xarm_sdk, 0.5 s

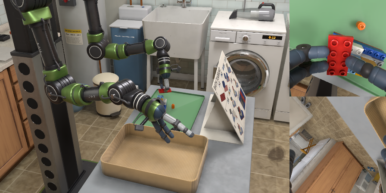R 676 -381 1058, 72 1 -69, -59 53 -60, 126, tips 0 -75 146, 12 74 147, -12 74 147. L 462 202 889, 0 1 -100, 46 -89 -1, 21, tips 0 19 128, 12 -19 130, -12 -19 130. Base. Camera 871 -1201 1676, -30 82 -49, 94 33 -3
right.set_servo_cartesian([676.0, -381.3, 1058.1, -139.0, 23.1, -113.2])
right.set_gripper_position(850)
right.move_thumb(0.0, -74.9, 145.6)
right.move_index(11.5, 73.7, 146.7)
right.move_middle(-11.5, 73.7, 146.7)
left.set_servo_cartesian([461.6, 202.4, 888.7, -179.3, -0.4, 27.2])
left.set_gripper_position(142)
left.move_thumb(0.0, 18.8, 128.3)
left.move_index(11.5, -19.4, 130.2)
left.move_middle(-11.5, -19.4, 130.1)
base.move(0.0, 0.0, 0.0)

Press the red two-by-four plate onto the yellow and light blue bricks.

right.set_servo_cartesian([676.2, -381.4, 1058.0, -139.0, 23.1, -113.2])
right.move_thumb(0.0, -74.8, 145.6)
right.move_index(11.5, 73.6, 146.8)
right.move_middle(-11.5, 73.6, 146.8)
left.set_servo_cartesian([448.1, 164.4, 885.2, -179.8, 0.1, 11.2])
left.set_gripper_position(118)
left.move_thumb(0.0, 17.5, 127.8)
left.move_index(11.5, -17.7, 129.6)
left.move_middle(-11.5, -17.7, 129.3)
base.move(0.1, 0.1, 0.0)
